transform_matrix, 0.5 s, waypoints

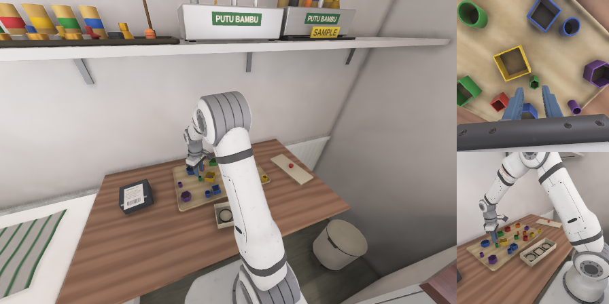R 587 73 66, 0 1 -100, -68 73 1, 29. Base. Camera 5 121 645, 74 -27 -62, -34 -94 0
matrix: -0.732 -0.681 -0.002 0.587 -0.681 0.732 0.006 0.073 -0.003 0.006 -1.000 0.066; gripper: 0.029
base: 0.000 0.000 0.000

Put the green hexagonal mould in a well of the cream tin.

matrix: -0.756 -0.655 0.000 0.584 -0.655 0.756 0.006 0.074 -0.004 0.004 -1.000 0.049
